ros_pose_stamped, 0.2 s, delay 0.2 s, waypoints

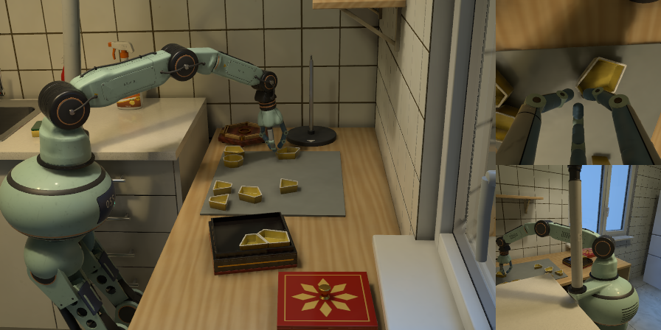R 549 463 58, 13 7 -99, 84 -54 8, 17, tips 0 -17 146, 14 9 147, -15 8 147. Base. Camera 704 -1666 876, -11 92 -38, 99 10 -4
pose: {position: {x: 0.5487, y: 0.4629, z: 0.0582}, orientation: {x: 0.874, y: 0.480, z: 0.074, w: 0.003}}
gripper: {position: 0.0175}
thumb: {thumb_x: 0.0000, thumb_y: -0.0165, thumb_z: 0.1462}
index: {index_x: 0.0145, index_y: 0.0086, index_z: 0.1466}
middle: {middle_x: -0.0147, middle_y: 0.0082, middle_z: 0.1465}
base: {forward: 0.0000, left: 0.0000, turn_left: 0.000}

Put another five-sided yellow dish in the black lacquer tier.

pose: {position: {x: 0.5501, y: 0.4632, z: 0.0522}, orientation: {x: 0.874, y: 0.479, z: 0.074, w: 0.003}}
gripper: {position: 0.0185}
thumb: {thumb_x: 0.0000, thumb_y: -0.0161, thumb_z: 0.1459}
index: {index_x: 0.0143, index_y: 0.0086, index_z: 0.1466}
middle: {middle_x: -0.0139, middle_y: 0.0078, middle_z: 0.1457}
base: {forward: -0.0006, left: 0.0000, turn_left: 0.000}
